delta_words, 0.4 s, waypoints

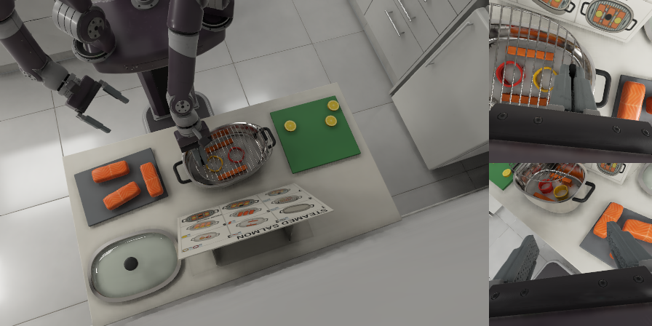R -325 907 445, 74 60 -30, -41 5 -91, 94. L -72 980 334, 22 87 -45, -91 1 -42, 7. Base. Camera 1128, 6 95 32, 100 -6 0

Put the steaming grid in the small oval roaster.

R right 0 tipaway 0 L left 21 down 35 away 6 tipright 1 close 7 B500500500
